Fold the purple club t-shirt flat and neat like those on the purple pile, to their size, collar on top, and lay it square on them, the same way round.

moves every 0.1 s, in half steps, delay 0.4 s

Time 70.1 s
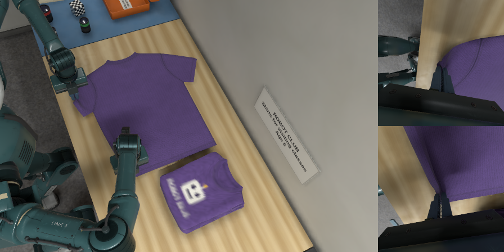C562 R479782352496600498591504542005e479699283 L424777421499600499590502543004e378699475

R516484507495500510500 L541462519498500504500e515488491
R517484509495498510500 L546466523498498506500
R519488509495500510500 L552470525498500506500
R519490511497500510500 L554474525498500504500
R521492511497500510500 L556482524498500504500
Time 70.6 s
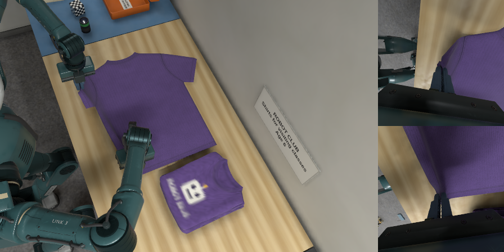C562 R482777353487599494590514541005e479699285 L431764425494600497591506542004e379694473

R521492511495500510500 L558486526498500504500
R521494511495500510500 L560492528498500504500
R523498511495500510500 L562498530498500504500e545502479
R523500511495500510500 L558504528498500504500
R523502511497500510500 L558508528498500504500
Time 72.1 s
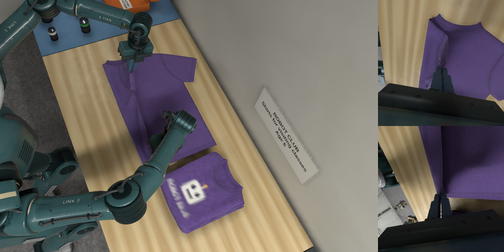C562 R498775361459589481581545538004e484709307 L475763445481598490588522541004e411703459

R500502500
hold
hold
hold
hold
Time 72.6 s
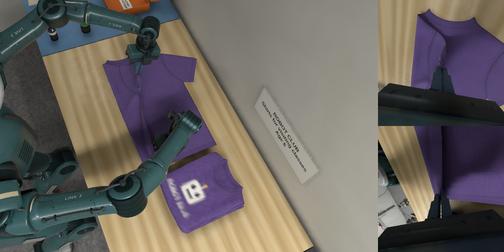C562 R499777362455587479579549537004e484712312 L479768447479597490588523541004e417708455

R502502500498500502500 L504506502498500502500
R502504500498500504500 L506514502
R502508502498500506500 L508524501498500502500
R502508502496500506500 L508532503498500504500
R502510502496500506500 L508536505
R504512502497500508500 L508536503498502504500
R502508502496500506500 L504528502
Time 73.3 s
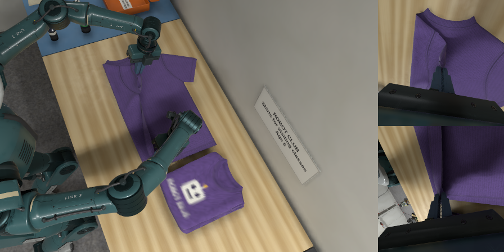C562 R500777361454586479578551536004e484713312 L480770447478597490588524541004e418709454

R502506500498500504500 L502520500500500502500
R500502500
L500502500
hold
hold
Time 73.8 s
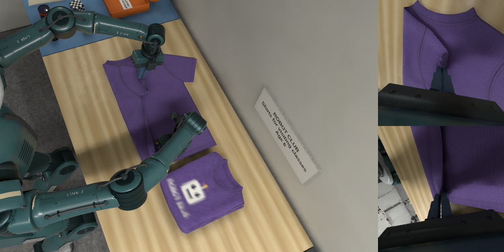C562 R500780362449582476575557535004e484717317 L482778448475596488587528540004e422716451

hold
R502498500500500500505 L502500502500500500510
R504496502500500500512 L504498502500500500514
R504494502 L504496502
R504494502500500500508 L504496502500500500508
R504492502 L504496502
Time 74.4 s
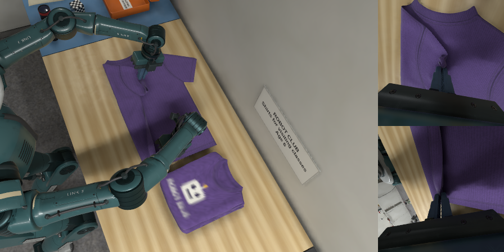C562 R500780362448582476574557535005e484717318 L482779448475596489587528541007e422716451

R506494504 L504496502
R508496503500500496500 L506496502500500498500
R510496505501500492500 L508496503502500496500
R517492509507500486500 L513492507504500494500
R525486512511500479504 L517488509503500492505
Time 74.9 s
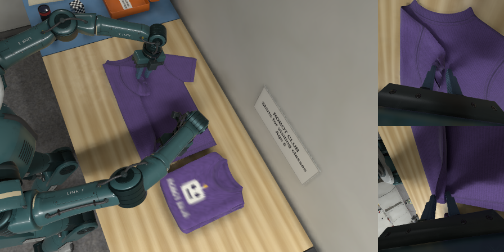C562 R501778362448582476574557535025e483717319 L483778449475596489587528541026e423717449

R531482514512500475500e497464484 L521482509505500488500
R533476514512500473500 L518476507507500487500
R533472516514500471500 L516470507507500487500
R533468516514500471503 L514468507505500486503
R533462516514500473500 L511464507505500486500
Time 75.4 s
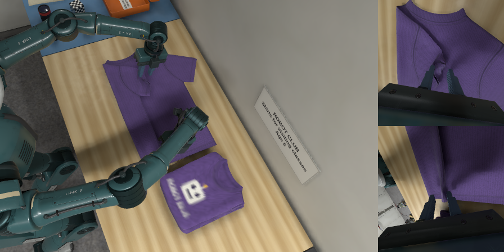C562 R506776365459589481581545538029e483714318 L487776450480598491588522541031e423716449

R531458516512500473500 L508458505505500488500e483464509
R531458514512500473500 L506456502505500490500
R527460512511500477500 L504458500505500490500
R519470509509500483500 L502470502503500492500
R512480505505500490503 L502480502502500494503
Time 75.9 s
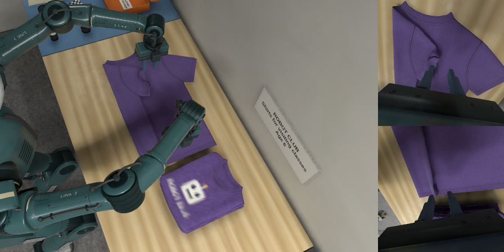C562 R515767369483598492589518542032e482705312 L490767452493600496590508542034e420710451

hold
R502498500500500498500
hold
R500500500
hold
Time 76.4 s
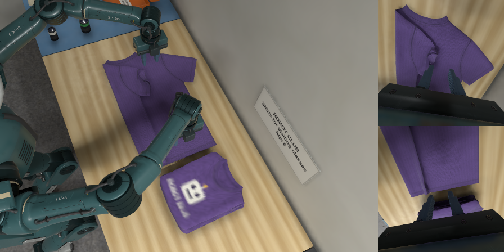C562 R521759371500600500590500543035e480698308 L491759452500600500591500542037e416703453

hold
R490502495 L492500497500500500497
R479506487500500500494 L482500493502500500494
R464508478502500498500 L467502488502500498500
R452512473502502496492 L455508485502500496493
R444520468502502496500 L449512481502500494500
R444526468502500496493e490486447 L449518479502500494493
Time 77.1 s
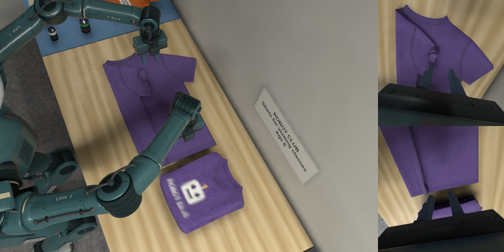C562 R520759371500600500590500543035e480698308 L491759452500600500591500542034e416702454

R450532471502500496500 L457526483502500496500
R460536477504500494496 L467532486502500496496e473498518
R471540482504500494500 L475538492502500494500e481500513
R481542489502500496500 L484540493502500494500
R490546495502500496500 L490546497502500496500
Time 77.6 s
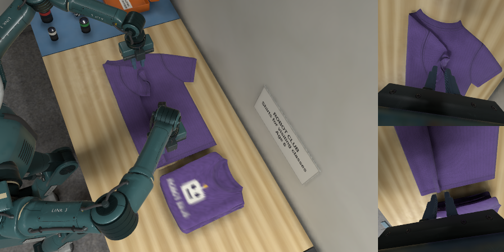C562 R507764364504600502591496542016e479694294 L479762448504600502591495542016e404698463

R494548496502500494500 L496550498502500496500
R498542496502500496500 L498546500502500496500
R498534498502500496500 L498538500502500496500
R500524500 L500528500
R500516500500500500505 L502516500500500498509
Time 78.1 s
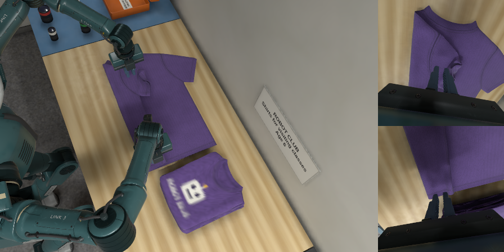C562 R500774360509599504590490542012e479696288 L473772446509599504590490542012e399699466

R502508502 L504508502498500502500
R504502502498500504506 L506506504497500508516
R506502502498500506500 L508508505497502510500
R506502504498500506505 L508508503496502506511
R506502504498500504500 L510506505498500504500
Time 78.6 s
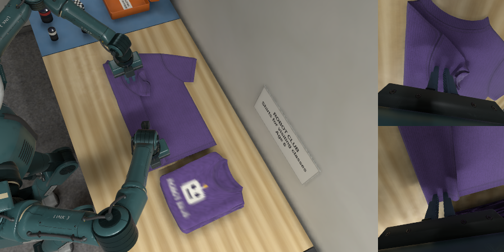C562 R500782360512599505590487542016e480699288 L473781446512599505590487542015e400703467

R506502504498500504505 L508506505498500504511
R506502504498500502500 L510506505500500504500
R504502502498500502505 L508506505500500504510
R506502504 L510506505
R506502504498500502505 L510506505498500502510
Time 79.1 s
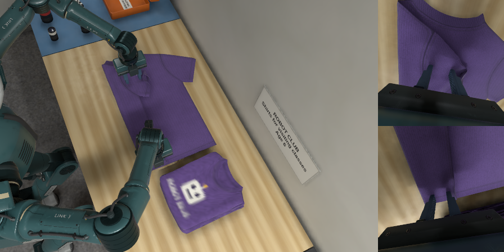C562 R501782360508600504590491542027e481700290 L475781447507600502591493542041e403705466

R506502504 L510506505
R506502502500500502505 L510506505500500500510
R506502502 L510506505
R506502502500500502506 L510506503500500502510
R506502504 L510506505
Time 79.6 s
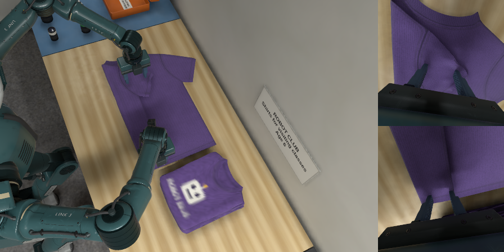C562 R502782361506600503590493542042e481701292 L478781448504600502591496542068e406706464

R506502504498500500505 L510506505500500500510
R506500504500500500500 L510506505
R506502504500500500505 L510506505500502500511
R506502504500500500500 L512506505
R504502504 L510506505
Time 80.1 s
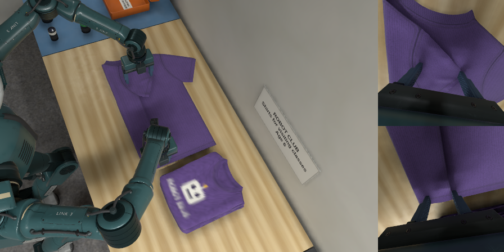C562 R504783361504600502591495542053e481702293 L481781449502600501590498542087e408707463

L506506504502500500497
R502502502500500500500
L502504502
hold
hold
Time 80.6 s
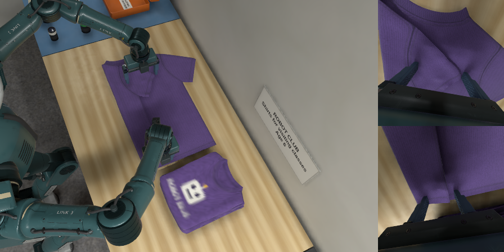C562 R505783362504600502591496542063e482702294 L483781450502600500591498542107e410709461

hold
R502496500 L502500502500500498503
R502490500 L502494502500498498500
R502480504500498500500 L502482504
R504470506500498502495 L504470504500498500487
R507466510500498502500 L507466508500498500500
R511468515498496502490 L507468512500498500476
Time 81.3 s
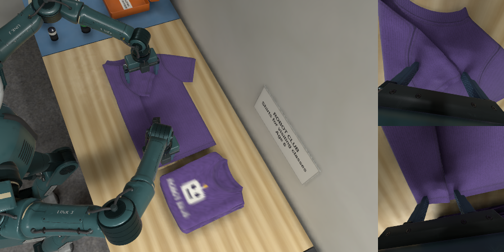C562 R505782362504600502591496542063e482702294 L483781450501600501591499542105e411709461

R516470523 L509472517500496500500
R520476529500496502496 L512476523500496502482
R524482532500496502500 L516482527
R529486538500496502495 L518488531500498500484
R533492546 L520496537500496500500
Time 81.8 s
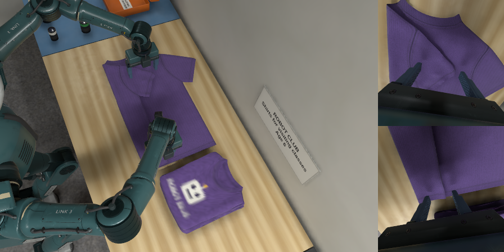C562 R507775364502600501590497544053e481700295 L485774452502600501590498544088e410706461

R537496550498498500495 L521500539500496502484
R537502548498498500500 L523504539
R533504546500498500496 L520506537500498500485
R526504534500498500500 L516508527500498500500
R518504523500498500500 L509506517
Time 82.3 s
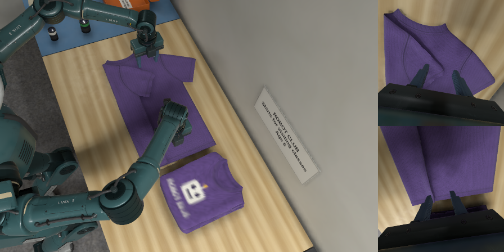C562 R514770374501600501588499547044e482702307 L489769460501600500588499547057e414708458

R509502509 L505502508
hold
hold
hold
B504500498
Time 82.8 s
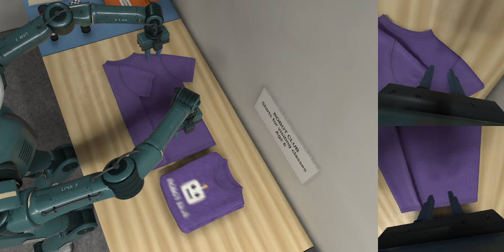C562 R522771384500600500588500548035e481707322 L493771468500600500588500548034e420713452

B516500493
B532499487
B544498482
B548497481
B542498484
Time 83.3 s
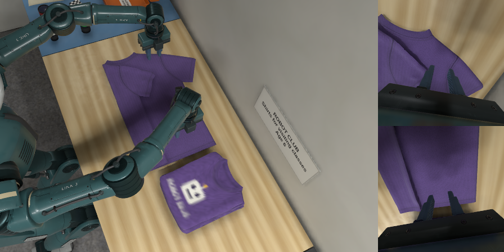C562 R523770384500600500588500548035e481708322 L495770468500600500588500548034e421714452

B529499489
hold
hold
B500500500
R502504500 L500504500
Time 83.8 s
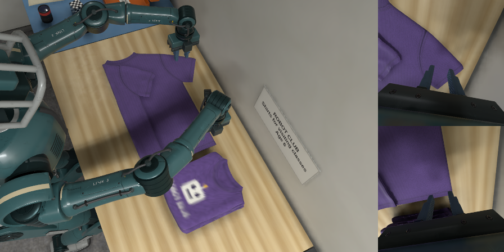C562 R546771383500600500590500543035e499708324 L523771469500600500591500542034e446714457

R504510500 L502510502
R500512500 L500512500
R498516500 L500514500
R500526500 L502524500
R502530500 L500528500
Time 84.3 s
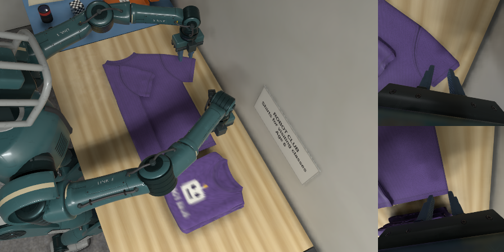C562 R548772383500600500591500542035e502708324 L525772469500600500591500542034e450714458

R502530500 L498528500
R500530500 L500528502
R500526500 L500524502
R500520500 L500520500
R500514500 L500514500
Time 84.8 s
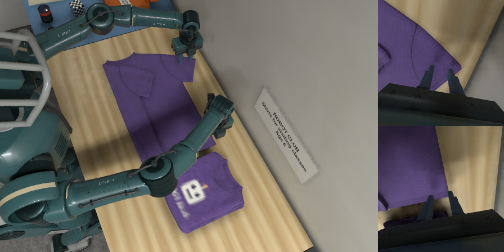C562 R548777383500600500591500542035e502710324 L525777469500600500591500542034e451716458

R500510500 L500508500
L500510500
hold
hold
R500504500500500500495 L498508498500500500495
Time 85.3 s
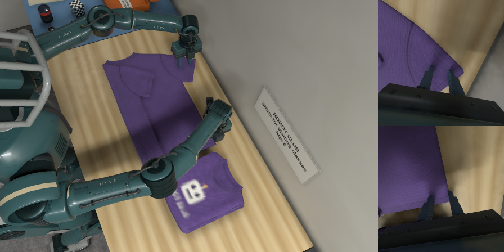C562 R548783383500600500591500542035e503714324 L525781469500600500591500542033e451719458

R498506500500500500490 L496508498500500500490
R496504498 L494508498
R494502498500500500495 L494508498500500502496
R494502498 L492508499
R496502498500500500495 L494508498498500502495
R496502496 L492508497
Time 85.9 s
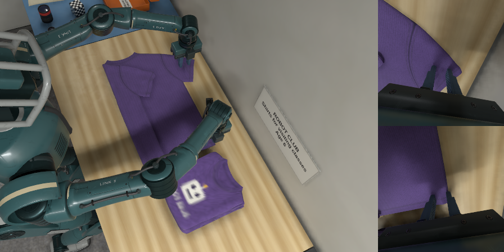C562 R547784383500600500591500542025e503714324 L525781469501600500591499542024e450718459

R496502496500500500496 L494508496500500500495
R496502498 L494508496
R496502498500500500497 L494508498500500502497
R496502498 L492508499
R496502498 L492508499
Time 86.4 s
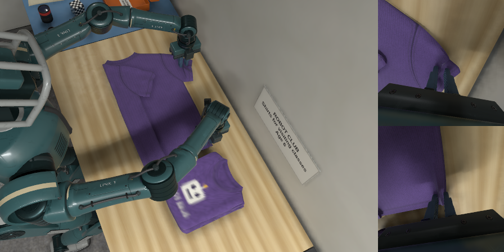C562 R546784382500600500591500542015e503713322 L523781468501600500591500542015e449718461

hold
hold
R500502500
R500502500500500500495 L498508500498500502495
hold
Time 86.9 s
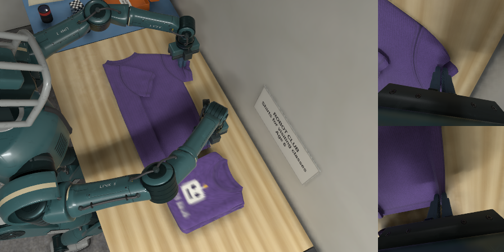C562 R545784381501600500591499542006e503712321 L522781468501600500591499542006e448716462

hold
hold
hold
hold
hold
hold
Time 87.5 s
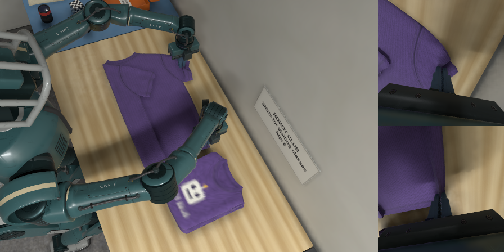C562 R544784381501600500591499542004e503712320 L522781468500600500591500542003e448717462

R500500500 L498502500502500500500
R500498500500500498500 L498498500502500498500
R500494500502500496500 L498488500502500496500
R500490500504500494500 L496476500504500494500
R498486498505500490500 L494466496505500490500
R496484496505500488500 L490460495505500488500
R494482496505500488500 L484456493505500486500
R492484495505502488500 L479456489505500486500
R490484495505502488500 L473458486505500486500
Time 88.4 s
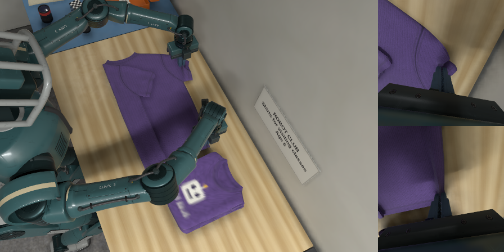C562 R544782381503600501591497542004e503711319 L521779468503600502591496542003e445714465

R486484493507500487500 L467462484505500486500e452462525
R485486491507500486500 L463466482507500486500e447462524
R483486491507500486500 L459470479507500486500e447468522
R483490491505500488500e490474477 L457474479505500488500
R481492491505500488500 L453480479505500488500
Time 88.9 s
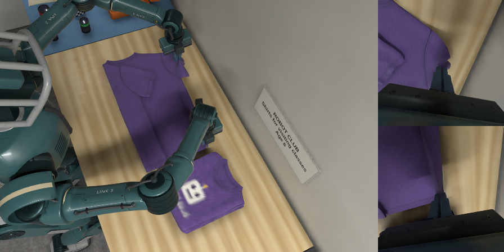C562 R542778380515599506590484541004e503705311 L516768465516598507589482542003e434704472

R481494491505500486500 L450484477507500486500
R479496489505500486500 L450490475507500486500
R481498489505500488500 L450496477505500488500
R479500491507500487500 L450500477505500488500
R481504489507500486500 L450506477507500486500
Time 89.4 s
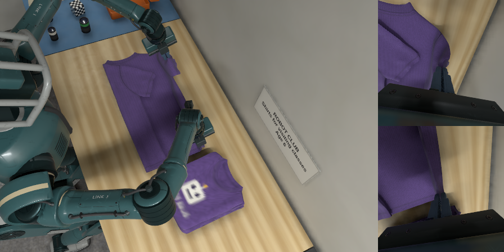C562 R538775378527595512587470540004e500698304 L505760460529595513586468540003e420696479

R481504489505500486500e497500480 L452510477507500486500e465520518
R481506491505500488500e501510480 L455516479507500486500e471526518
R484508493505500488500e503514480 L459522481507500486500
R486508493505500486500 L463522482505500488500
R487508493507500487500 L467524484505500490500e487526513
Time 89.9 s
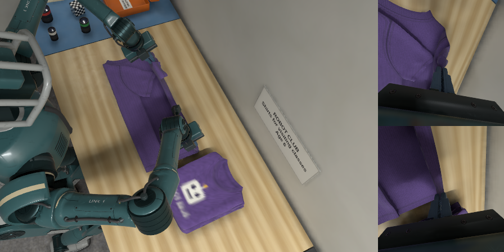C562 R532774376539590518582457538004e498694298 L491760453542589519580454538003e407695483

R492508497505500490500 L475522488505500490500e493530513
R494508498503500492500 L483520491503500492500e497526510
R496506498502500494500 L490514495502500494500
R498504498 L494508496
R500502498502500498500
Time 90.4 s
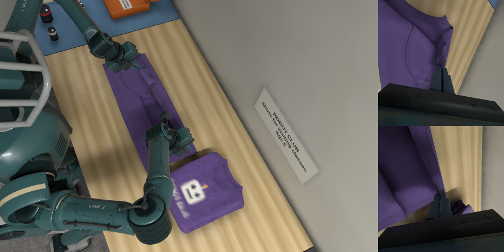C562 R528776374549584523576446535004e499697293 L481765449552582524574442535003e401702487

hold
hold
hold
hold
R500502500500500498500 L496504498
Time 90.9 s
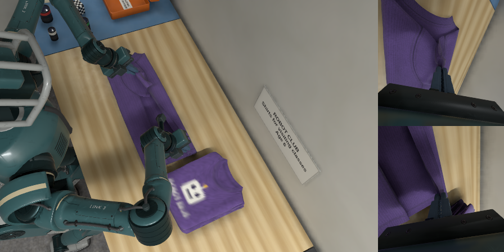C562 R527777373553581525573441534004e499698293 L478768447556579526571438534003e401705489

R498504498502500496500 L494510496
R496508496502500494500 L490518497
R494508496503500492500 L488524495
R494510496505500490500 L490526495500500502500
R494510496505500490500 L494526496
R494508498 L498520498498500502500
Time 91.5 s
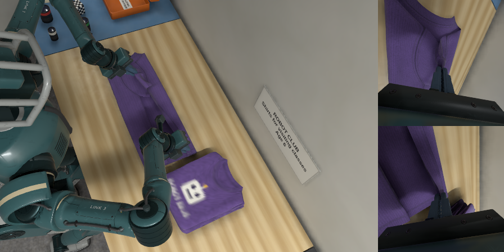C562 R526778373555580525572440534004e499698293 L477770447556579526571438534003e401706489

R496504500502500496500e504516496 L500514500
R498502500
L500502500
hold
hold
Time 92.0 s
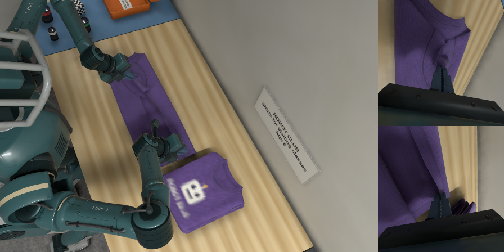C562 R525780372560575528568434532004e500701292 L475776446555580525572440534003e403709489

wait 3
R498498498500500500510 L498498500500500502510
R498494498500500500512 L496496498500500502514
R498494498 L498494498498500502500
R496494498500500500508 L498494498498500502510
R496494498 L498494498498500502500
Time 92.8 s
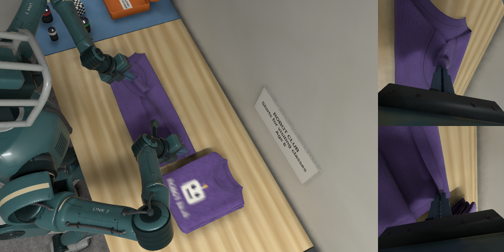C562 R525780372561574528567433531005e500703291 L475776446555580525572440534003e403709489

R496494498 L496494498498500504500
R494494498498500502500 L496494498498500506500
R492492497496500506500 L498492500498500506500
R490488495493500514500 L496486500495500512500
R487482493489500523500 L496480500491500519500
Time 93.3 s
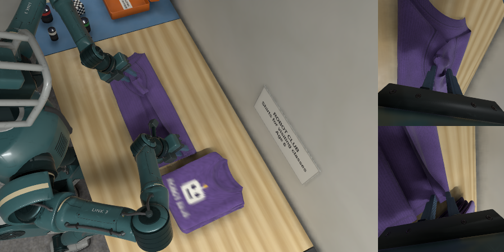C562 R524779372561574528567433531024e500702291 L474775445553581524574442535026e402708489

R486478493488500527500 L498476500489500523500
R488476495486500531500 L500474500490500525500
R490474497486500533500 L502474500488500527500
R494476498486500531497e495482512 L504476504488500527497
R500478500484500531500 L510478505488500527500
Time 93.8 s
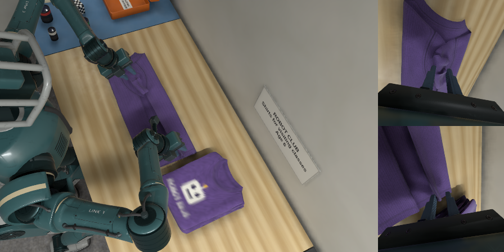C562 R521775370551583523575444535024e498698290 L473771445543588520580453537026e401706489

R504478504484500533500 L514480507488500527500
R508480505486500533500 L517482509488500527500
R513482507486500533496 L519484509488500527494
R515484509488500529500 L521486509489500523500
R517486509490500525497 L521490509491500521500
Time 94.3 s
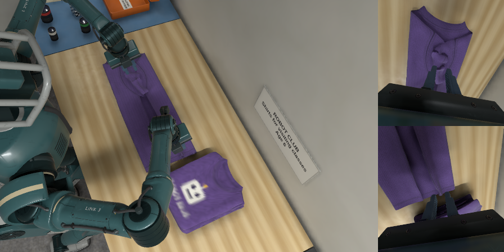C562 R520769370525596511587473541021e497693292 L475764446520598509589478541023e404701487

R514490507491500517500 L516494507493500514497
R508494503495500510500 L510496505497500508500
R502498502 L504498504
R502500500
hold
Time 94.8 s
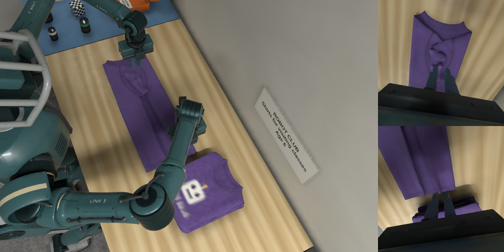C562 R524764372499600500591502542014e500696301 L480761448498600499591503542014e414700483

hold
R502504500 L504502502
R504508500498500502497 L510504503498500502497
R506518500 L516512503498500504500
R508526499498500504500 L522518505498500506500
R508534499498500504500 L524526504498500506500
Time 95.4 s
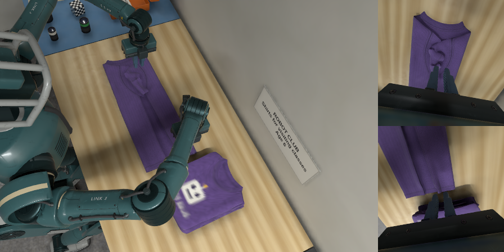C562 R525764372496600498591505542014e500697304 L481760448496600498591505542014e416700482

R508540501498500504500 L522534507496500506500
R508542501498500504500e507518518 L518544505496500506500
R506542500498500504503 L514550503496500506500
R506540500498500504500 L510554501498500504503
R504538502498500504497 L504554502498500504500
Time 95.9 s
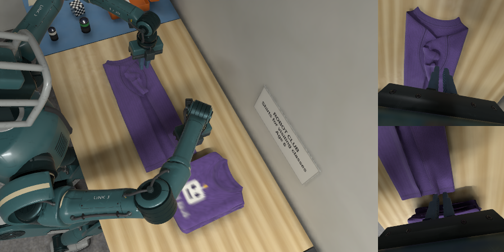C562 R526770372492600496591508542011e501701305 L486765450491600496590510542011e421702480

R502528502498500504500 L502544500498500504495
R502518500 L500528500500500502504e506506498
R500508498502500498505 L496512498502500496500e494496502
R496502498504500494510 L492502495502500494519
R494502496502500494500 L488502495502500494500
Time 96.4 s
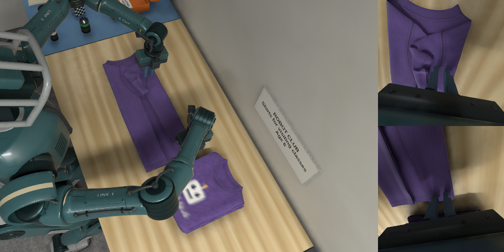C562 R528781372488599494590513542009e503706309 L489778450486599493590516541014e427708479

R494502496502500496505 L488502497502500496529
R494502496502500496500 L490500497502500498500
R496502498502500496505 L490502497502500498527
R496502498 L490502497502500498500
R496502496500500498506 L490502497502500496518
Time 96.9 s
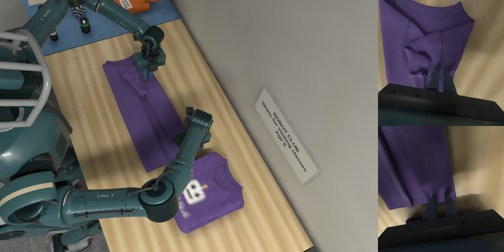C562 R527783372491600496590510542022e503707308 L487780449489599495590512542014e426708480

R494502496 L492502495
R496502498502500498505 L492502497502500498510
R496502498 L490502497502500498500
R496502496500500500505 L490502495500498498510
R494502496500500500500 L490504495500500498500
